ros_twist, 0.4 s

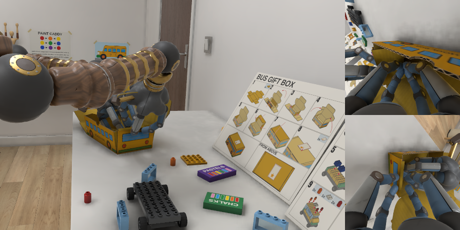R 655 -211 89, 5 60 -80, 59 63 51, 30, tips 0 -27 180, 24 0 179, 0 23 179, -28 -4 180. L 651 -164 33, 15 -70 -70, -69 43 -58, 0, tips 0 12 179, 8 2 177, -4 -8 177, -14 4 179. Base. Camera 190 -1131 371, 53 82 -23, 84 -53 6

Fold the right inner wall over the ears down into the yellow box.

right_twist: {linear: {x: 0.001, y: 0.000, z: -0.001}, angular: {x: 0.00, y: 0.00, z: 0.00}}
right_gripper: {position: 0.014}
right_thumb: {thumb_x: 0.000, thumb_y: 0.012, thumb_z: -0.004}
right_index: {index_x: 0.000, index_y: 0.000, index_z: 0.000}
right_middle: {middle_x: 0.000, middle_y: 0.000, middle_z: 0.000}
right_ring: {ring_x: 0.014, ring_y: 0.011, ring_z: -0.007}
left_twist: {linear: {x: 0.000, y: -0.002, z: 0.000}, angular: {x: 0.00, y: 0.00, z: -0.01}}
left_gripper: {position: 0.000}
left_thumb: {thumb_x: 0.000, thumb_y: 0.005, thumb_z: -0.002}
left_index: {index_x: 0.001, index_y: -0.003, index_z: 0.000}
left_middle: {middle_x: 0.000, middle_y: 0.000, middle_z: 0.000}
left_ring: {ring_x: -0.004, ring_y: 0.003, ring_z: 0.001}
cmd_vel: {linear: {x: 0.000, y: 0.000}, angular: {z: 0.000}}
